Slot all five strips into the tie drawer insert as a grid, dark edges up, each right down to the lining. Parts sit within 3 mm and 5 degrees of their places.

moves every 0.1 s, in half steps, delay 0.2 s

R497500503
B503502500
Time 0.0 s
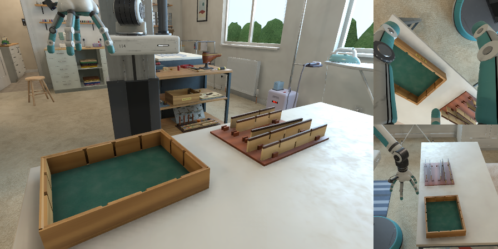C523 R427508422500600500595500530158t500410647i585472647m553573647r447573647l415472647e434389513

B512508500
B523515500
B533522500
B540526500
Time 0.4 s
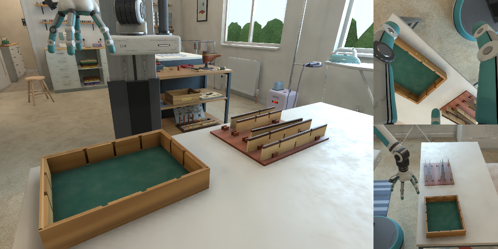C523 R430508419500600500595500530158t500410647i585472647m553573647r447573647l415472647e438389509

B543528499
B541527499
B535523500
B527518500
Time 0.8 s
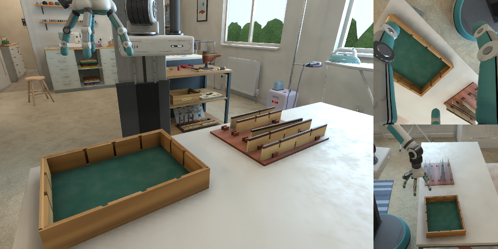C523 R448509405500600500595500530158t500410647i585472647m553573647r447573647l415472647e454389497

B517511500
hold
hold
hold
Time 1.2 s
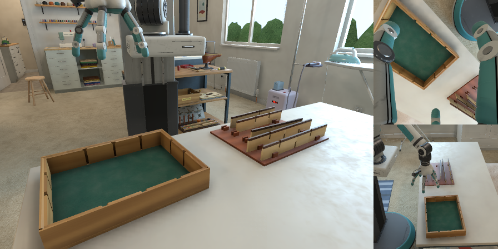C523 R456508399499600500595501530158t500410647i585472647m553573647r447573647l415472647e462389491

hold
hold
hold
hold
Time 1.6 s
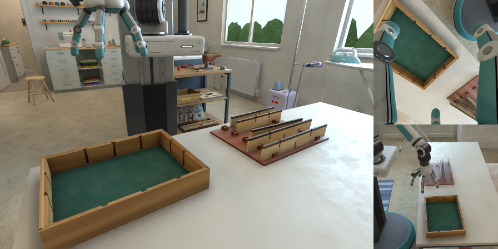C523 R455508400500600500595500530158t500410647i585472647m553573647r447573647l415472647e461389491

hold
R510506510500504500500t500501500i499500500l501500500
R524512515500508500500t500504500i496501500m498497500r502497500l504501500
R545522525500514500500t500507500i493502500m496494500r504494500l507502500
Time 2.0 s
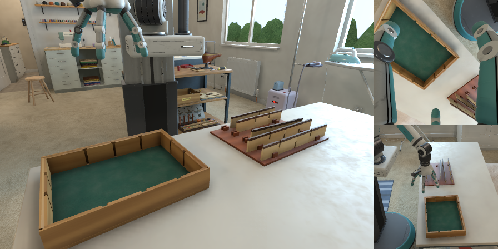C523 R456509400500600500596500529158t500410647i585472647m553573647r447573647l415472647e462389491

R565528534500520500500t500509500i491503500m494492500r506492500l509503500
R582536542499526499500t500510500i491503500m494492500r506492500l509503500
R592540546499530499500t500508500i490503500m494492500r506492500l510503500
R595542549500530500500t500506500i490503500m494491500r506491500l510503500
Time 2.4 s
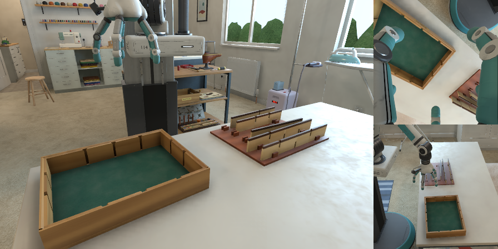C523 R469515406499600500599501515141t500421647i575475647m546564647r454564647l425475647e465389493

R596542548501530499500t500505500i490504500m494491500r506491500l510504500
R596542548500532497500t500506500i490504500m494491500r506491500l510504500
R596542548500532497500t500507500i490504500m494491500r506491500l510504500
R595542549500530497500t500508500i490503500m493491500r507491500l511503500
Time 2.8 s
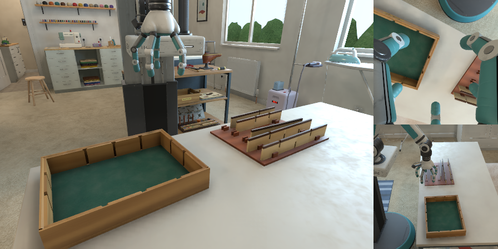C523 R490524416499600500600501492119t500429647i563480647m539553647r461553647l437480647e470389492

R596542548499530499500t500508500i489503500m493491500r507491500l511503500
R596542548500532500500t500508500i489503500m493491500r507491500l511503500
R596542548501532499500t500509500i489504500m493491500r507491500l511504500
R596542548500530497500t500508500i489504500m493491500r507491500l511504500
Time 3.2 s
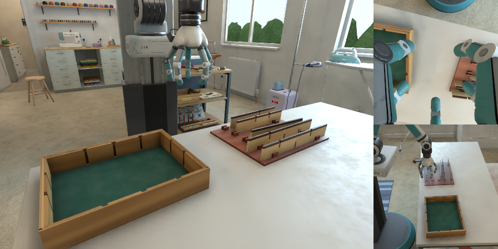C523 R511533426499600500595501470094t500439647i550484647m531542647r469542647l450484647e478391489

R596542548500530497500t500509500i489504500m493491500r507491500l511504500
R596542548500532497500t500510500i489504500m493490500r507490500l511504500
R598542546500532497500t500511500i489503500m493490500r507490500l511503500
R598542546500530497500t500511499i494502499m496495499r504495499l506502499
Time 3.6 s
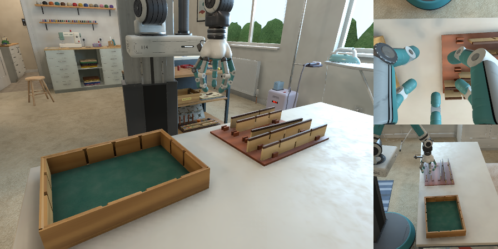C523 R532542436499600500586500449068t500451647i537488647m523531647r477531647l463488647e490395486

R598542546501530499500t500511499i495501499m497496499r503496499l505501499
R596542548501532499500t500511500
R596544548499532499500t500502500i495502499m497496499r503496499l505502499
R595544546499532499500t500509496i483506493m490486493r510486493l516506493
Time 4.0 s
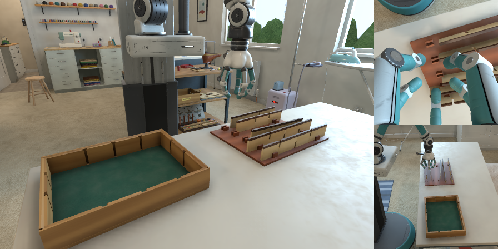C523 R553551446499600500572501431048t500465646i530490646m518525646r482525646l471490646e505402485

R594544545500530497500t500502500i500500501m500500501r500500501l500500501
R581546538500526497500t500502500i499500500m500499500r500499500l501500500
R564544532501520499500t500508498i493502497m496494497r504494497l507502497
R537534520501514499500t500501501i505498502m503504502r497504502l495498502
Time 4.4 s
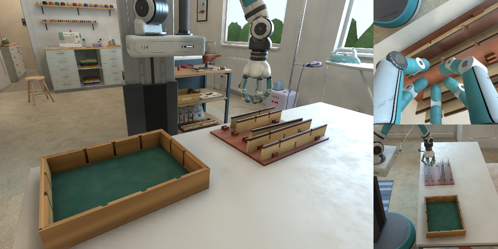C523 R573560455500600499556500417038t500469646i524492645m515520645r485520645l476492645e520412486

R516522510i507498502
R503510503t500496502m505507503r495507503l491497503
hold
hold
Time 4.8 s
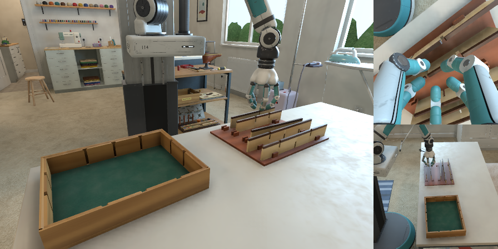C523 R578566457500600500550500414041t500471646i527491646m517523647r483523647l473491647e525417486

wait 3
R496500504
hold
hold
R496500501
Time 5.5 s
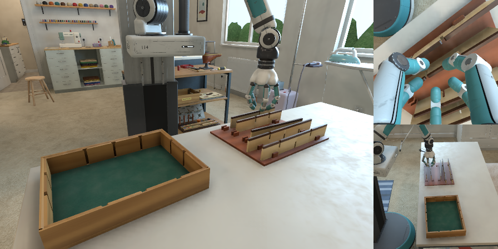C523 R578565457500600500550500414043t500470647i528491646m517524647r483524647l471491647e525417486

hold
hold
Rt500509502i493502501m497496500r503496500l506502501
hold
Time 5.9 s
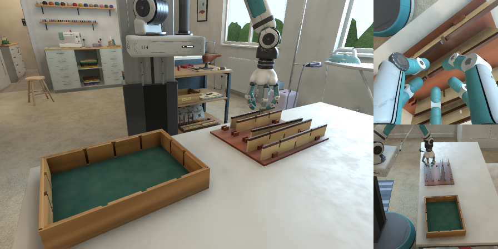C523 R578565457500600500550500414043t500470647i528491646m517524647r483524647l471491647e525416486

Rt500509501i493502500l507503500
Rt500513498i495502499l506502499
Rt500511498
hold
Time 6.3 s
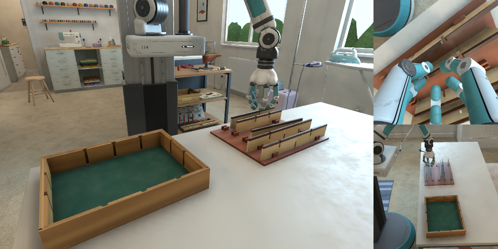C523 R578565457500600500550500414029t500482648i521493647m515520647r485520647l478493647e525416486

Ri499500500
hold
hold
R499512501
R500522500
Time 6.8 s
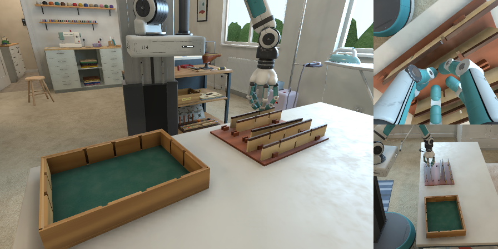C523 R578565457500600500550500414023t500490647i519494647m515520647r485520647l481494647e525416486

R500528500
R499530501
R497532503
R497530503
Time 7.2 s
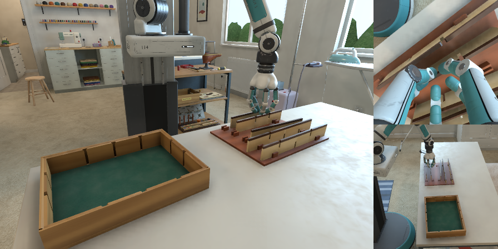C523 R578571457500600500550500414023t500490647i519494647m515520647r485520647l481494647e527420485

R499522501
R499514501
R497508503
R497502503
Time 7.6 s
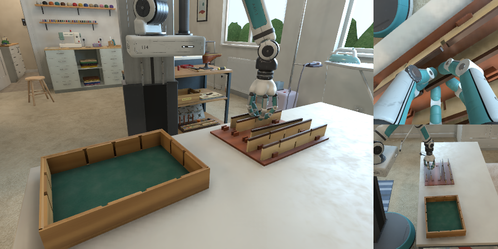C523 R578576457500600500550500414023t500490647i519494647m515520647r485520647l481494647e530424484

hold
hold
R497500500t500501500i498500500m499499500r501499500l502501500
R497500500497502500500t500505500i495501500m497496500r503496500l505502500
R499500501i495502500
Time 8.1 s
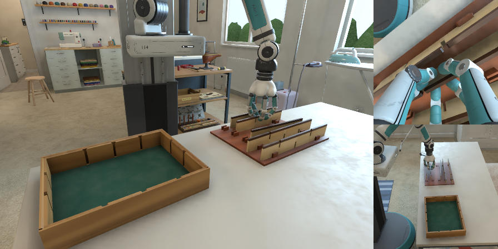C523 R578576457500600500550500414023t500490647i519494647m514520647r486520647l481494647e530424484

R500500503500500500500t500505500i495502500m497496500r503496500l505501500
Ri495502500m497496500r503496500l505501500
Ri494502500m497496500r503496500l506502500
Ri494502499m500499499r500499499l506502499
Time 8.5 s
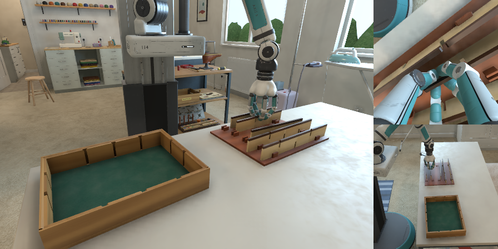C523 R579576457500600500550500413013t500495647i514495647m511516647r489516647l486495647e530424484

Ri492503498m500500499r500500499l507503498
Ri491503500l509503500
R497500503i490503500l509503500
R497492503t500506496i486504494m496493496r504493496l514504495
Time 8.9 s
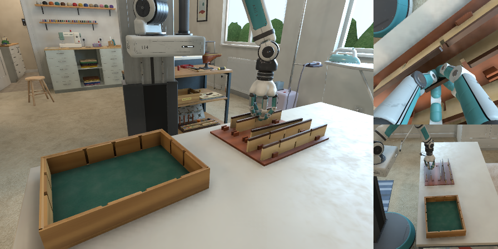C523 R579576457500600500550500413013t500495647i512496650m511516647r489516647l488496650e530424484

R497480503t500517489i474508479m487481487r513481487l525508480
R497462503t500525481i464512464m481472476r520472476l536511465
R496444501t500526479i462512461m481471473r519471473l538511461
R494430500i463511464m483471474r515470475l537510465
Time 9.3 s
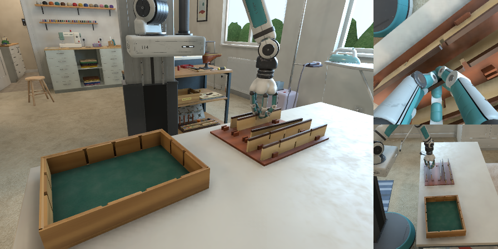C523 R578572457500600500550500413006t500498645i510498649m507514645r494515645l490498649e528421485

R487426493500496500500t500523481l536509466
R460438472500484500500m484470474
R429456449499474501500r514470475
R409476435499468501500
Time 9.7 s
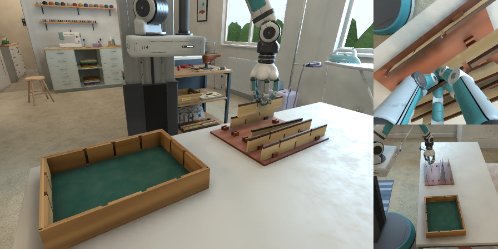C523 R575557454500600500554500416006t500499644i509498648m507514645r494515645l491499648e519411487

R405492434500464500500
R404500432500462500500r513469475
R405500431499462501500
R405500431499464501500
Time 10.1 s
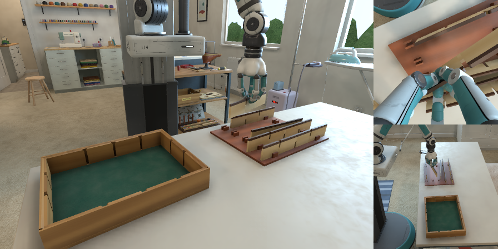C523 R556554439501600500574500433006t500499644i509498648m507514645r494515645l491499648e508406480

R404500432499464501500m485469474r512469475
R404500432499464501500
R404500432499464501500
R404500432499462501500
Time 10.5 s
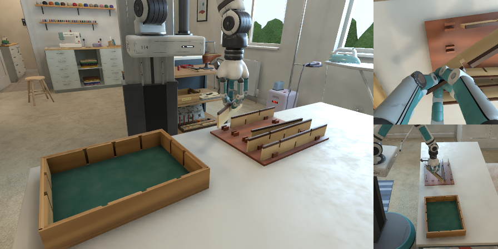C523 R536554424501600500589499454005t500499645i509498648m507514645r494515645l491499648e498405473

R406500432500462500500t501524481m486469475r511469476
R406500432500464500500
R405500431499464501500
R404500432499462501500
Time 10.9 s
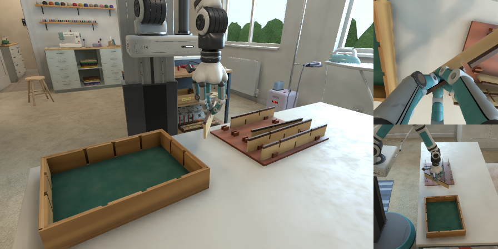C523 R516554409501600501598499480005t500499645i509498648m507514645r494514645l491499648e488405465

R404500432499462501500t501524480m487469475r510468476
R404500432499462501500
R405500431497464500500
R405500431499464501500t501525480i463511465m488469476r509468477
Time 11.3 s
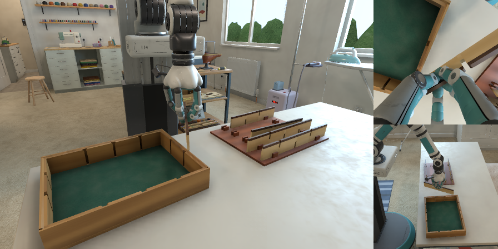C523 R495554394501600500600499507005t500499645i509498648m507514645r494514645l491499648e478408458

R405500431499462501500
R406502432500462500500
R408506434500464500500
R418514444499470501500
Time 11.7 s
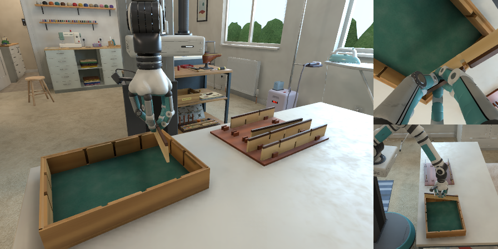C523 R476554379501600501594499534005t500499645i509498648m507514645r494514645l491498648e469413451

R435522455497476500500t501525480m489469476r508468477
R462524476499484501500
R487520493
R499510501t501525479r507468478
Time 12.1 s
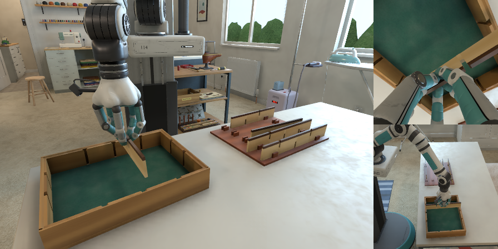C523 R462558369501600501586499550005t500499645i509498648m507514645r494514645l491498648e462420445

R500502503t501525479
Rt501525479
Rt501525479m490469477r506468478
R500500503t501525479
R501504504499502504500t501525479
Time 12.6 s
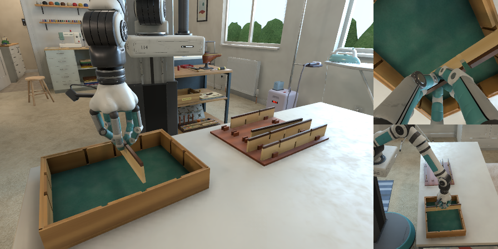C523 R462560369500600500586500551005t500499645i509498648m507514645r494514645l491498648e462421444

R501510504499504507500t501525479
R500512503t502525479m491469477r505468479
R500514503t502525479
R499516504t502525479
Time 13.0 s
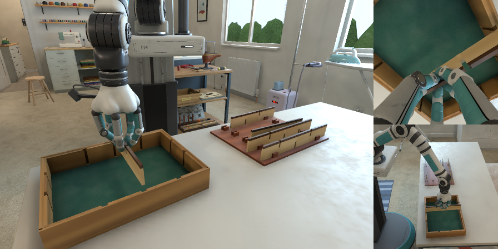C523 R462561369497600500587503549005t500499645i509498648m507514645r494514645l491498648e463422444

R499520504t502526479
R499520501t502526479r504468479
R499522501t502526479
R500524503t502526479m492468478
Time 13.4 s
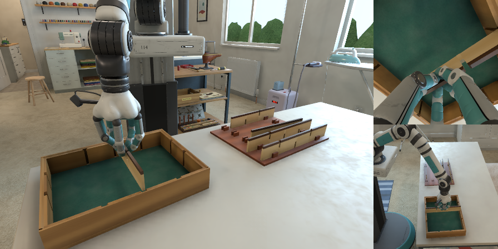C523 R462565369497600500587503549005t500499645i509498648m507514645r494514645l491498648e463424442

R500528503t502526478
R500528503t502526478r503468479
R497528503t502526478l536510466
R497526503t502526478r503468480
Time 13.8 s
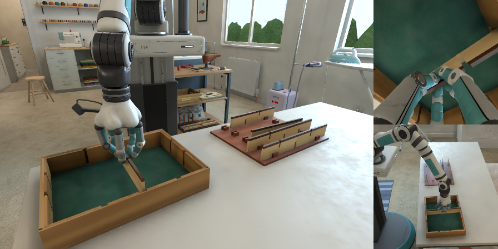C523 R462571369497600500587503549006t500499645i509498648m508514645r493514645l491498648e463428439

R499524501t502526478
R500520503t502526478m493468478
R500514503t502526478r502467480
R499508504t502526478
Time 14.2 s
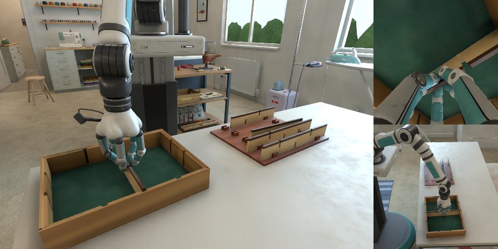C523 R462576369497600500587503549006t500499645i509498648m508514645r493514645l491498648e463431437

Rt502526478
Rt502526478
Rt502526478r502467480
Rt501510492i480506484m499487492r498487493l520505485
Rt500495501i506497501m504505500r496505500l494497501
Rt500494501i506497501l494497501
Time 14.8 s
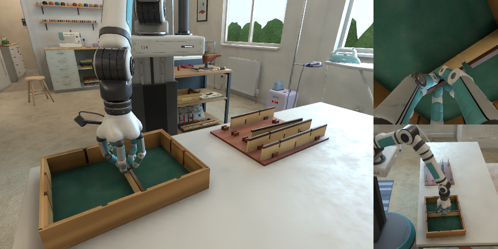C523 R462577369497600500587503549006t500499645i509498648m508514645r493514645l491498648e463432437

Rt500497501i506497501m504505500r496505500l494497501
Rt500501500i507498500m504505499r496505499l494497500
Rt500499501i507498500m505505501r494506501l493498500
Rt500497501i504499499m504503502r496503502l496499499
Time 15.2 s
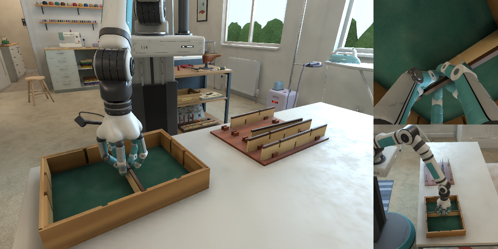C523 R462577369497600500587503549017t500494645i516495649m511519644r489519644l484495649e463432437

Rt500496501i500500498m502501502r497500502l499500498
hold
Rt500498501m500499501l501500499
hold
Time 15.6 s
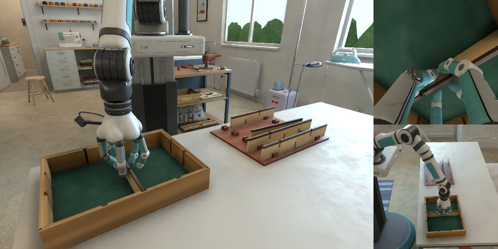C523 R462577369497600500587503549026t500492646i519494647m515522646r484522646l480494647e463432437

hold
hold
hold
R500500503
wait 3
R500492503
R500480503
R500460503
R504444504501498501500
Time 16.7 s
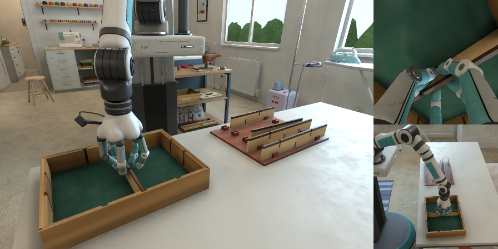C523 R462576369497600500587503549026t500490647i519494647m515522647r484522646l481494647e463431438

R531440511500490500500
R564446524500480500500
R592464532500470500500
R608484536501464499500
